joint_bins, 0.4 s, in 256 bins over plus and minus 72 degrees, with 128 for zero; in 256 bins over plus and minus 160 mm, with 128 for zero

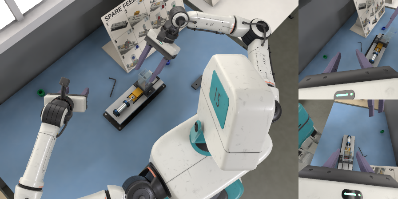R joints 91 39 -79 97 -60 74 -48, 435 -26 193, -15 61 -78, 97 25 0, 66. L joints 110 76 -95 122 -86 61 13, 491 240 218, 52 -37 -77, -57 -82 0, 62. Torso joints 306. Base. Camera 0 277 1197, 30 -24 -92, -53 -85 4

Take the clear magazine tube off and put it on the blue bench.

121 130 126 130 124 122 124 132 128 128 128 128 128 128 128 124 128 128 128 128
